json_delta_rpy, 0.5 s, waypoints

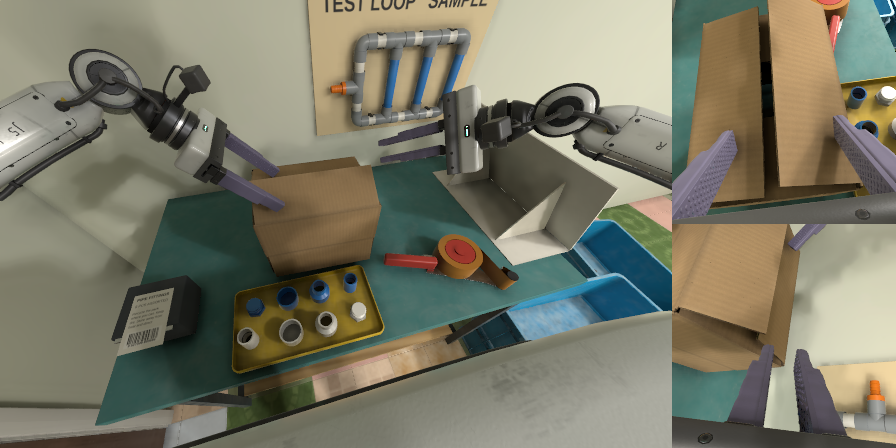R 523 -223 1077, 59 64 -49, 64 0 77, 22. L 520 20 1033, 0 -63 -77, -100 -1 0, 101. Base. Head -14 50. Camera 143 -18 1337, 62 -16 -77, -24 -97 0

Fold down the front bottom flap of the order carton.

{"right": {"position": {"x": 1.7, "y": -0.9, "z": -0.7}}, "left": {"position": {"x": 0.5, "y": 0.8, "z": -23.6}, "rotation": {"roll": 1.1, "pitch": -0.4, "yaw": 0.0}, "grip": 0.78}, "base": {"forward": -0.1, "left": 0.0, "turn_left": 0.0}}
